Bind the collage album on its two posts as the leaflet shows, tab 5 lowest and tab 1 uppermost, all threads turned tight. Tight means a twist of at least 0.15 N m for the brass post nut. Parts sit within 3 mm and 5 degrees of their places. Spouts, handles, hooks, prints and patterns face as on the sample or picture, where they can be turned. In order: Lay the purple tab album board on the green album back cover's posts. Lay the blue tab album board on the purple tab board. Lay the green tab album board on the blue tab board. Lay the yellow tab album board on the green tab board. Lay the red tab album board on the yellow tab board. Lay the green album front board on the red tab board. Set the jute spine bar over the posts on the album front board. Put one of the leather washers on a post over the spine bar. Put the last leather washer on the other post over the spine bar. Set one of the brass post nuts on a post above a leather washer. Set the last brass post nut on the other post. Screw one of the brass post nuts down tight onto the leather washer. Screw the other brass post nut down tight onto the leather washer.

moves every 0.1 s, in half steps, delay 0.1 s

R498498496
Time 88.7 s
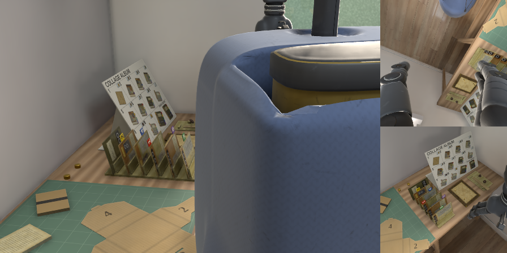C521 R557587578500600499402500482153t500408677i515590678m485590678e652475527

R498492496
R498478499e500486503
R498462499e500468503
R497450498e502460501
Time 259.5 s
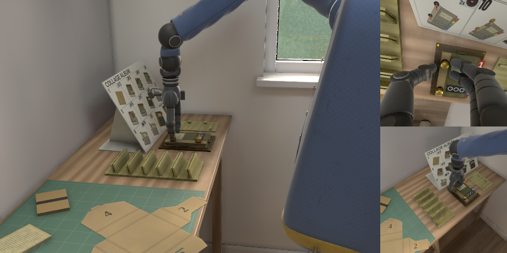C521 R477653632500600501508499600030t500473676i515525678m485526678e570505627

R500520497t500504500i500496500m500496500e501534511
R500512497t500504500i500496500m500495500e500532510
R501506496t500504500i500496500
Rt500504500i500496500m500495500
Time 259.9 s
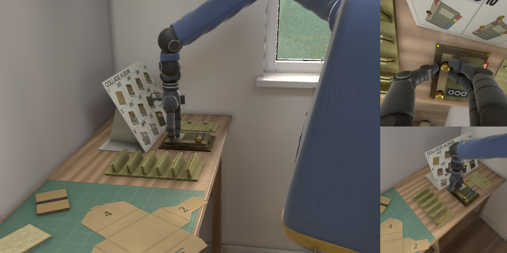C521 R477657632500600500508500600020t500478676i515520678m485520678e570511629

Rt500504500i500496500m500495500
Rt500504500i500496500m500501500
Rt500504500i500495500
Rt500504500i500500501
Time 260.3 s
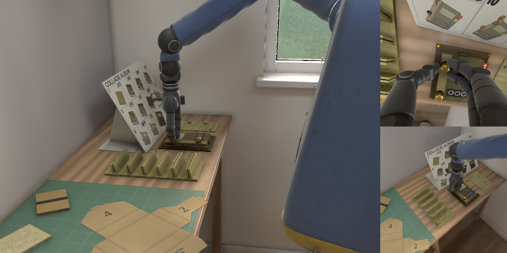C521 R477657631500600501508499600013t500482676i515516678m485518678e570512630

Rt500503499i500498499m500495499
Rt500507497i500494497m500491498
Rt500511494i500489495m500487496
Rt500508496i500492497m500492497
R501496498t500508497
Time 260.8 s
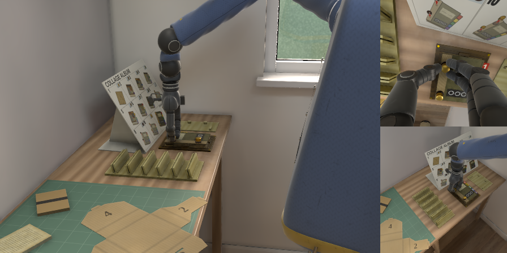C521 R477657632500600501508499600009t500484676i515514677m485517678e570512630

Ri500494498m500493498
hold
R500496497500506500500t500509496m500492497e505518507
R500496497500522500500e507530511
R501498498500546500500t500509496m500491497
R498498499499574502500
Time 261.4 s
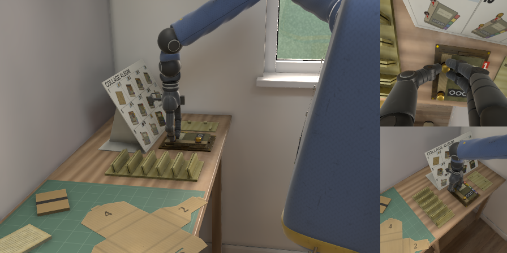C521 R477657632500600500515500599008t500485676i515514677m485517678e571514631

R498498499499592502500t500511496i500493498m500490497e505532509
R500498500500598500500t500513495i500491497m500488496
R499498502502600501500t500514494
R499500502502600501500
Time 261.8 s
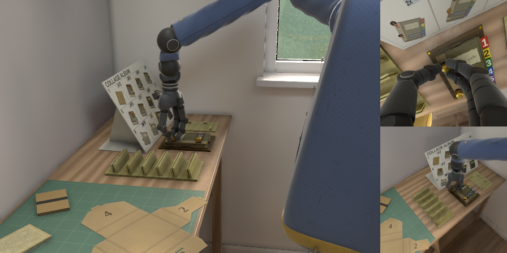C521 R477657632500600500572500570008t500485676i515513677m485517678e574520633

R500498500500600500500m500487495e505528507
R502498501500598500500
R502498501502596501500
R503498500502596501500e508526506
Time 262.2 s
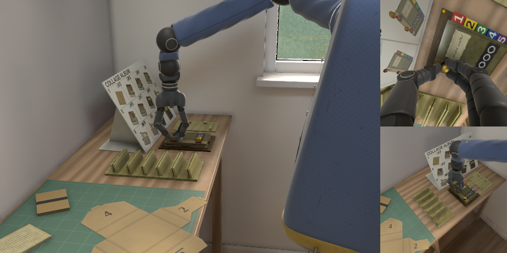C521 R477657633500600500600500501007t500485676i515513677m485516678e576526635

R503498500499596502500
R503498500499596502500
R503498500500594500500e506524505
R504498498500594500500
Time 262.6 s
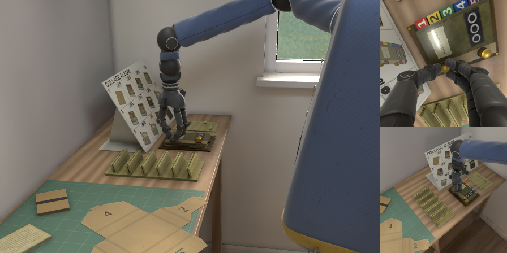C521 R477657633500600500575500433007t500485676i515513677m485516678e579531636

R504498498500596500500
R504498498500596500500e505522504
R502498497502596501500
R504498495502596501500
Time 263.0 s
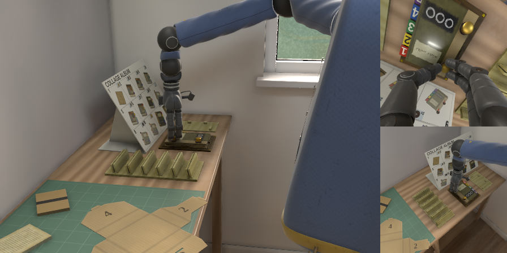C521 R478657634500600500511500401007t500485676i515513677m485516678e580536637

R504498495500594500500e503522502
R504498495500594500500
R504498495500596500500
R504498495500596500500e502516501
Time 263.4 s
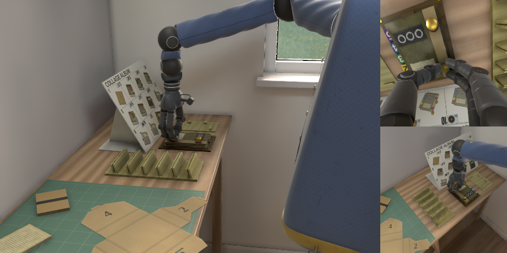C521 R478657633500600500442500418007t500485676i515513677m485516678e582540638

R502498494500594500500
R501498493502594501500
R502498494502596501500
R499498494500596500500e499516502
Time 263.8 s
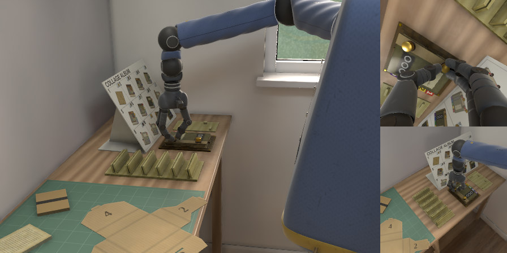C521 R479657633500600500402500478007t500485676i515513677m485516678e583543638

R499498494500596500500
R499498494500596500500
R499498494499596502500t500510496i500494498m500490497
R499498494502594501500t500503499i500498499m500497499e499514502
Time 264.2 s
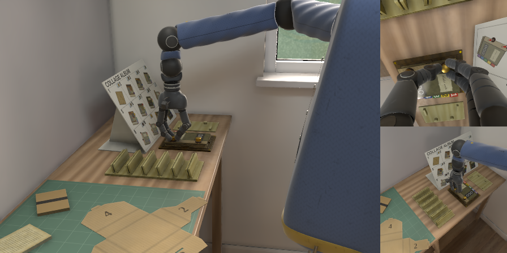C521 R478657632500600500413500549007t500485676i515513677m485516678e583547638

R499496494502590501500t500499500i500501500m500501500
R500496497500548500500t500498500i500502500m500502500
R501496498500492500500t500497500i500503500m500503500
R503494500500446500500t500496500i500504500m500504500
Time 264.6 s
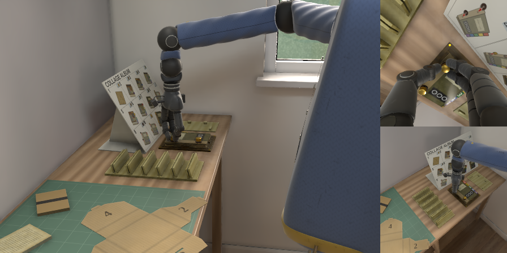C521 R478657632500600500454500589011t500483676i515515678m485518678e583549638

R503494500500416500500t500492500i500509500m500507499e495468496
R503494500500406500500i500510500m500504499
R503492500501404498500i500507500m500502500
R500492500501404498500i500502500e493484499
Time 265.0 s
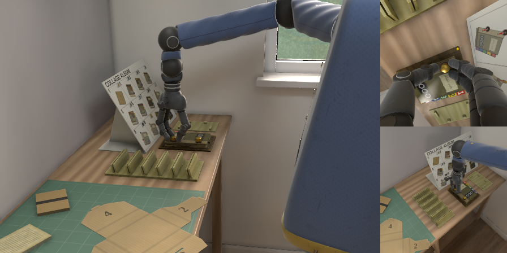C521 R478657632500600500414500552024t500476676i515522678m485524678e583545638

R500496500500404500500e491486498
R499496502500404500500
R502500501501404498500t500500501e494488498
R499496502501404498500
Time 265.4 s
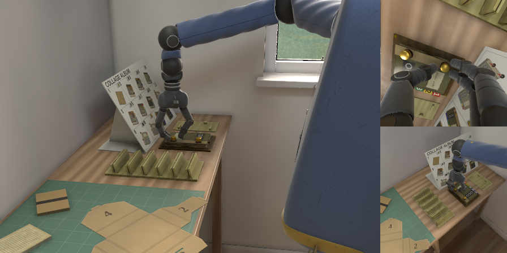C521 R478657633500600500402500481027t500475676i515525678m485524678e582541638

R498496499500404500500
R498494499500406500500e494488498
R500496500501406498500
R498496499501404498500e488482496
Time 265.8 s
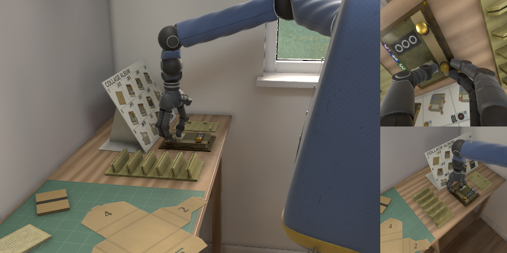C521 R478657633500600500440500420027t500475677i515524678m485524678e581537637

R497496498500404500500
R497496498500404500500
R497496498500404500500e487480494
R498496496501404498500
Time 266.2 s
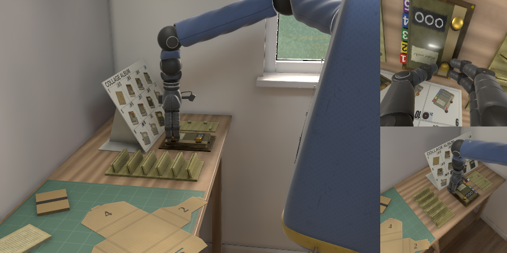C521 R477657633500600500509500400027t500475677i515524678m485524678e580533637

R498496496501404498500
R498496496500404500500
R498498496500406500500e485478493
R499496494500406500500
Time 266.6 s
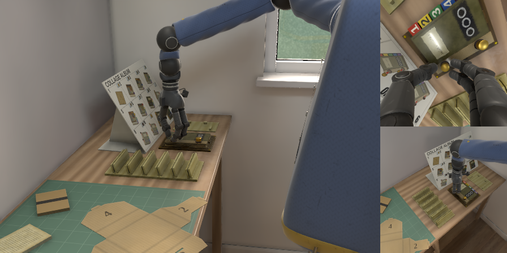C521 R477657633500600500574500433027t500475677i515524678m485524678e578529635

R499494494501404498500
R501496496501404498500
R501496496500404500500e488480493
R501498493500404500500
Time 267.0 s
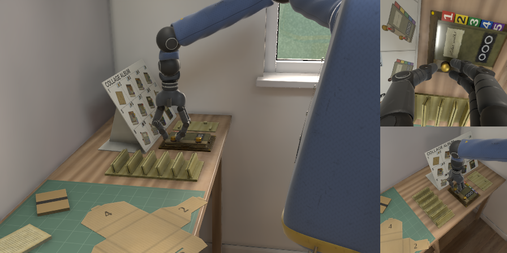C521 R477657633500600501600500499027t500475677i515524678m485524678e575523634

R501496493500404500500
R502498494500404500500t500506500i500496501m500495500e486480492
R504498498500406500500
R502496497500404500500t500506500m500495500
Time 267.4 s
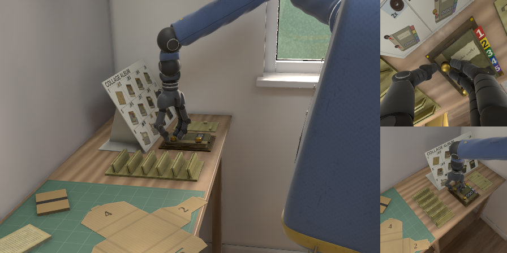C521 R477657632500600500574500567026t500475677i515524678m485523678e573517632

R504498495501402498500t500506500i500494500m500495500
R502498497501410498500t500506500i500494500m500495500e480476487
R502498497500446500500t500506500i500494500m500495500
Rt500500499i500494500m500500499
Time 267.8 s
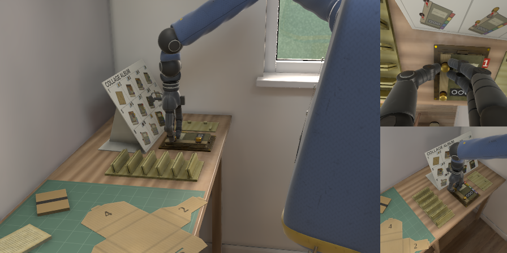C521 R478657632500600500512500599012t500483677i515518678m485517678e570511629

Rt500505497i500496498m500496498
Rt500511495i500492496m500492497
R500496497t500514495m500491497
hold
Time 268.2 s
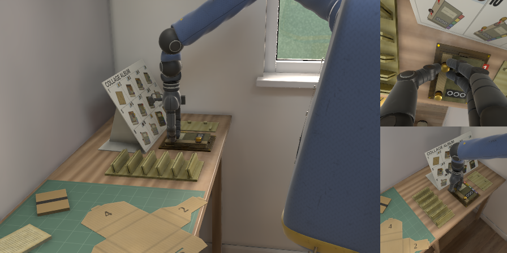C521 R478658632500600500504500600009t500484676i515515678m485516678e570510629

R500496497500506500500t500511495e499514504
R500496497500524500500i500493497e505526509
R500496497500546500500t500511496m500491497
R500498500500574500500
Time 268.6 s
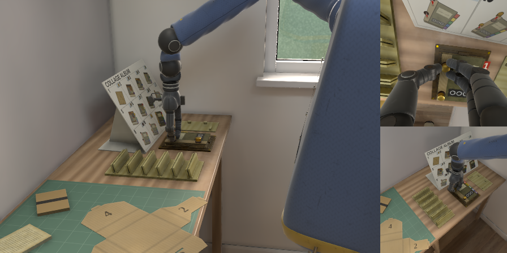C521 R477658632500600500517500599008t500485676i515515678m485516678e571512630

R498498499502592501500t500513495i500491497m500489496
R500496500502598501500t500515494m500488496
R500498500500600500500t500515493i500490496m500488495e510532510
R500498500500600500500
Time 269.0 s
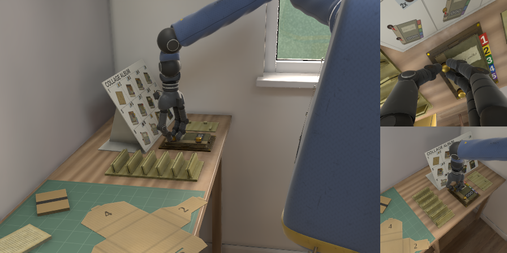C521 R477658632500600500576500565008t500485677i515515678m485516678e574519633

R500498500500600500500
R503496500502598501500t500515493e509526507
R503496500502596501500
R503498500500596500500
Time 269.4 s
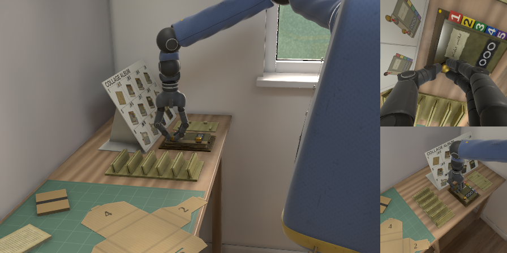C521 R477658633500600501600500495008t500485677i515514677m485516677e576525634

R504498498499596502500e508526506
R504496498502594501500
R504496498500594500500
R504498498500596500500
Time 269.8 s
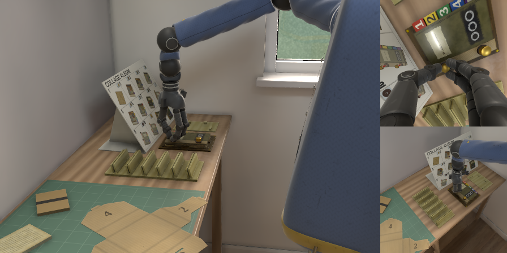C521 R477658633500600501571500430008t500485677i515514677m485515677e578529636

R505496497500596500500e505522504
R504496495500594500500
R504496495500594500500
R504496495502596501500e505524504
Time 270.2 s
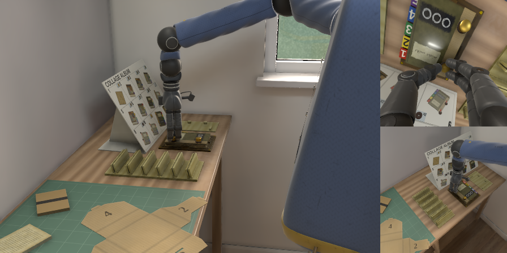C521 R478658634500600500506500400008t500485677i515514677m485516677e580534637

R504498495502596501500
R502496494499594502500e503522502
R502496494499594502500
R502496494500596500500e497518500
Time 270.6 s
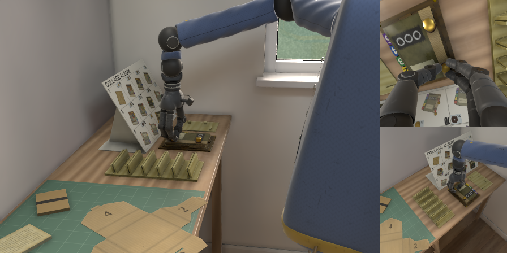C521 R478658633500600500438500422008t500485676i515514677m485516677e582539638

R501496493500596500500
R499496494500596500500
R499496494500596500500e503516502
R499496494502594501500
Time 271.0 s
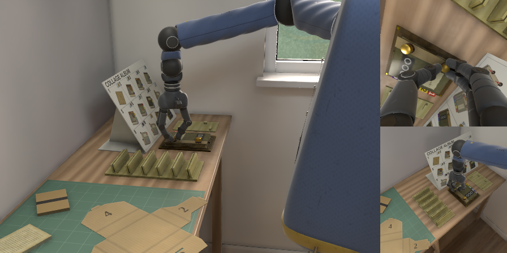C521 R479658633500600500401500484008t500485676i515514677m485516677e582543638

R499496494502594501500
R499498494499596502500e502516501
R501496496499596502500t500512495i500494498m500491497
R501496496500596500500t500504498i500498499m500497499
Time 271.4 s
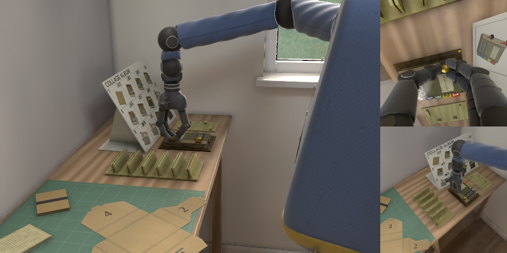C521 R478658632500600500416500554008t500485676i515514677m485516677e583546638

R498494496500592500500t500499500i500501500m500501500
R500494497502548501500t500498500i500501500m500502500
R502496497500490500500t500497500i500503500m500503500
R502494497500444500500t500496500i500504500m500504500e494470498
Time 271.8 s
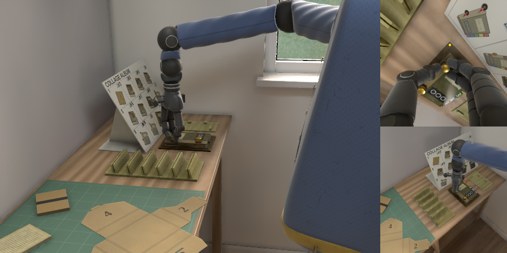C521 R478657632500600500450500586012t500483677i515517678m485518678e583549638

R503494500500418500500t500491500i500508500m500508500
R502492501501406498500t500493500i500508500m500506500
R502496501501404498500i500504500m500502500
R500496500500404500500e494484498
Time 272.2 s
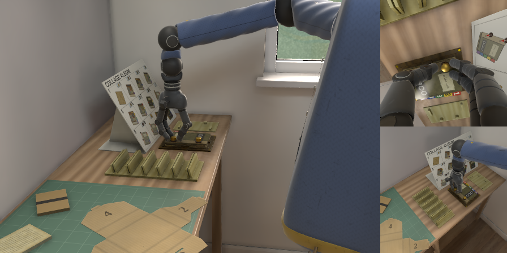C521 R478657632500600500409500540027t500475677i515524678m485525678e583544638

R501496498500404500500m500499500
R500494500500404500500
R500496500501404498500e490486497
R500496500501404498500
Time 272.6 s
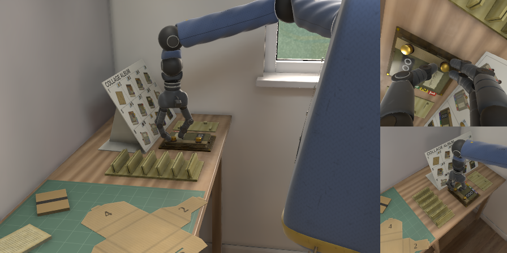C521 R478657633500600500405500469027t500475677i515524678m485524678e582540638

R497496500500406500500
R500498500500406500500e492484497
R498496499500404500500
R498494499501404498500
